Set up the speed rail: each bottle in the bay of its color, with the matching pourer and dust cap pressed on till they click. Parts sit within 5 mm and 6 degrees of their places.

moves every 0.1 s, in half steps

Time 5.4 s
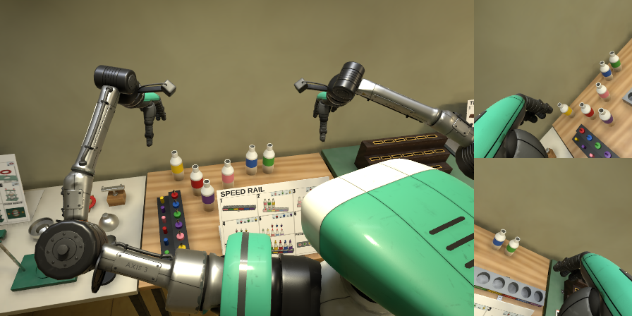C541 R560626434501600499507500600096t515488623i521606624m504606625r487607622l472604602e630601369 L443618420501600500493500400096t515512623i521394624m504394625r487393622l472396602e428614323

B542489497
B542489497
B541489497
B540489497
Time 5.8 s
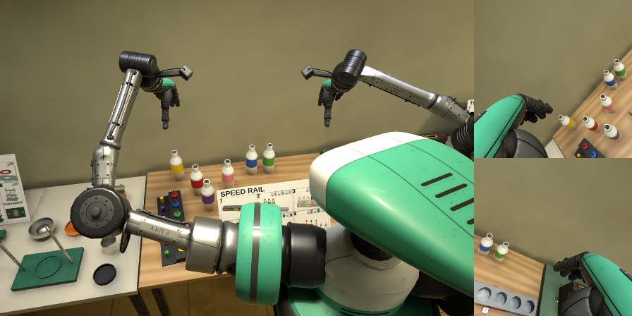C541 R567627452501600499508501600096t515488623i521606624m504606625r487607622l472604602e637601386 L450618438501600500492500400096t515512623i521394624m504394625r487393622l472396602e434614341

B538490497
B534491497
B530492498
B525493498
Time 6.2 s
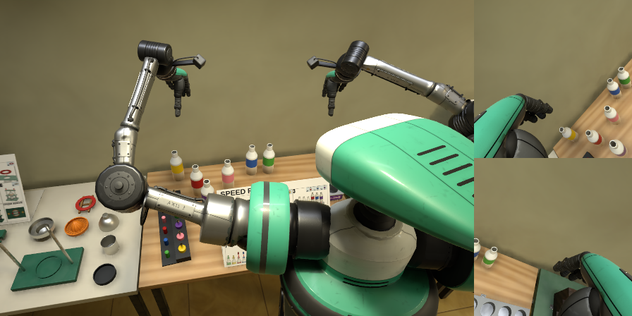C541 R573627466501600499509501600096t515488623i521606624m504606625r487607622l472604602e643601400 L456618453501600500491500400096t515512623i521394624m504394625r487393622l472396602e439613357

B520494499
B515496499
B509497499
hold
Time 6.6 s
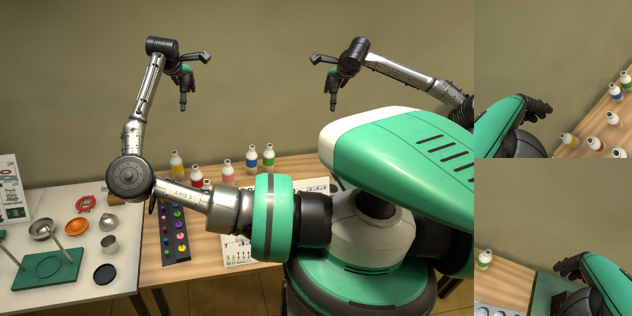C541 R576627471501600499509501600096t515488623i521606624m504606625r487607622l472604602e645601406 L459618459501600500491500400096t515512623i521394624m504394625r487393622l472396602e442613364

hold
hold
hold
hold
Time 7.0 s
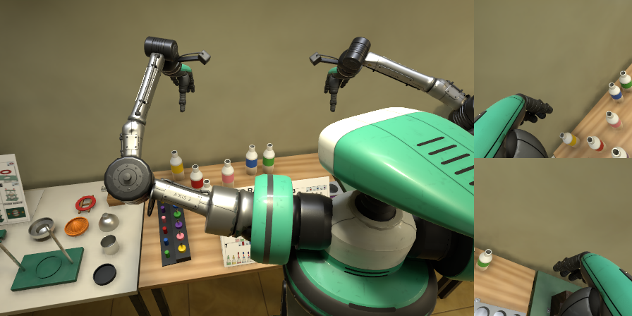C541 R575626470501600500509500600096t515488623i521606624m504606625r487607622l472604602e645601406 L458617457501600500491500400096t515512623i521394624m504394625r487393622l472396602e442613364

hold
hold
hold
hold
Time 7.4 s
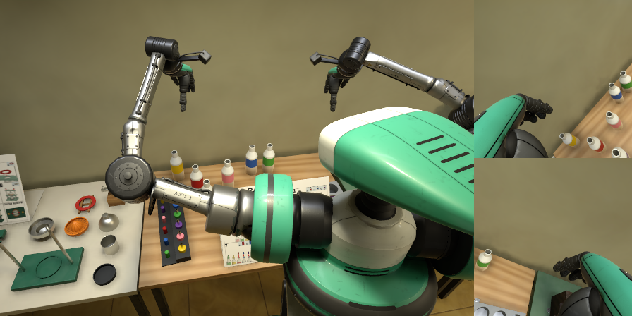C541 R576626470501600499509501600096t515488623i521606624m504606625r487607622l472604602e646601406 L458617458501600500491500400096t515512623i521394624m504394625r487393622l472396602e442613364

R499500497 L499502497
R500512500e501514503 L500512500e500512500
R501528503e502532507 L501526503e501526503
R501544503e501548509 L501542503e500544506
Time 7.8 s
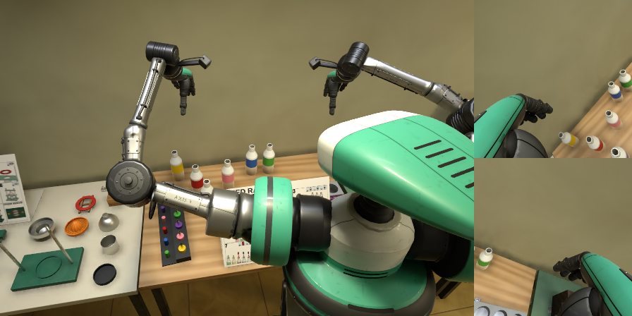C541 R575631470501600499509500600096t515488623i521606624m504606625r487607622l472604602e646604406 L458622458501600500491500400096t515512623i521394624m504394625r487393622l472396602e442616364

R501552503e503554510 L501552503e497558507
R501550503e503552510 L499552502e499558508
R500544500e503548510 L500544500e499554508
R501538498e502544507 L501540498e499550508
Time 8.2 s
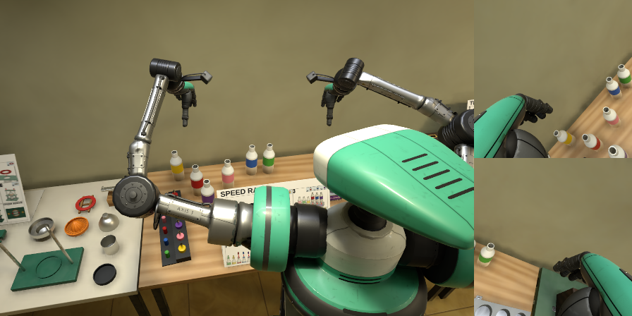C541 R575642471501600499509501600096t515488623i521606624m504606625r487607622l472604602e647615408 L458633458501600500491500400096t515512623i521394624m504394625r487393622l472396602e441629366

R501540498e501544509 L501538498e501548509
R500544500e503550510 L501544498e500556511
R500542500e502550511 L500544500e499558513
R500536500e502546511 L500538500e499552513
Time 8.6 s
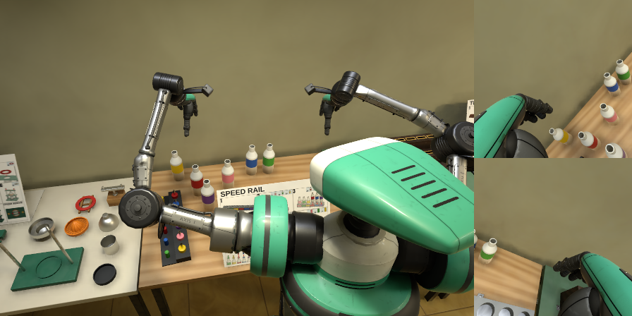C541 R576651471501600499509501600096t515488623i521606624m504606625r487607622l472604602e647625411 L458642458501600500491500400096t515512623i521394624m504394625r487393622l472396602e441641368

R501524498e501536509 L499524497e502536507
R500508496e499520504 L500508496
hold
L501496496
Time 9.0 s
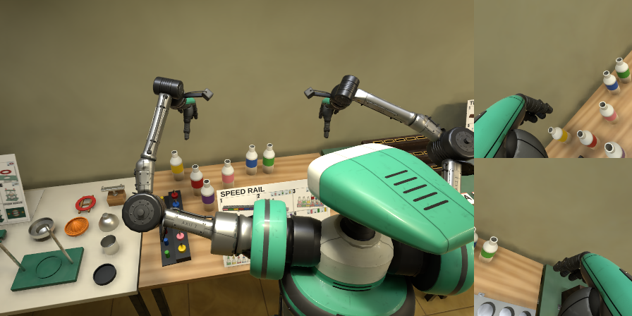C541 R575653470501600499509500600096t515488623i521606624m504606625r487607622l472604602e647631412 L458644458501600500491500400096t515512623i521394624m504394625r487393622l472396602e441646368

L501500498
hold
hold
Lr500501500
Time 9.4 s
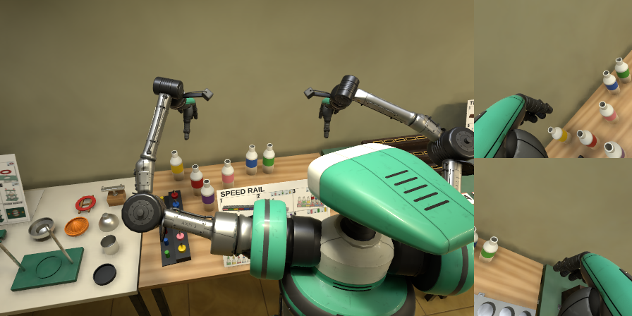C541 R575653470501600500509500600096t515488623i521606624m504606625r487607622l472604602e647630412 L458644458501600500491500400096t515512623i521394624m504394625r487393622l472396602e441646368

Li501500500m501500500r500518501l500505503
Li502500500r501547490l503533506
Li502500500m502500500r502562461l507560489
Lr502544450l507557460
